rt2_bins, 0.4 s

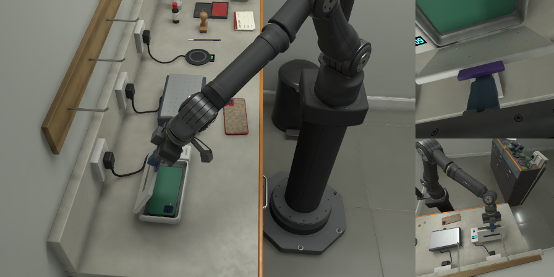R 497 -554 149, -1 -55 -84, 100 -2 1, 0. Camera 1157 -351 1009, -65 -6 -75, -9 100 0

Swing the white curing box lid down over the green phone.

0 128 167 93 128 128 128 254
